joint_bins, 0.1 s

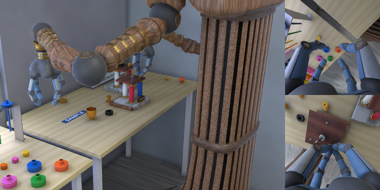R joints 61 44 -85 127 54 -110 164, 535 -169 185, 6 14 -99, -32 -93 -15, 5, tips 0 -13 179, 13 0 179, 1 11 178, -14 0 179. L joints 100 78 -91 123 79 -96 112, 445 561 268, 0 0 -100, 0 -100 0, 69, tips 0 45 179, 44 0 179, 0 -44 179, -44 0 179. Torso joints 384. Base. Camera -777 1442 874, 58 -72 -37, -77 -63 2

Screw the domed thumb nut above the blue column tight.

127 130 129 129 130 128 124 5 128 129 127 128 128 128 128 128 128 128 128 128 128 128 128 128 128 128 128 91 128 128 128 128 128 128 128 128 128 128 128 128 128 128 128 128
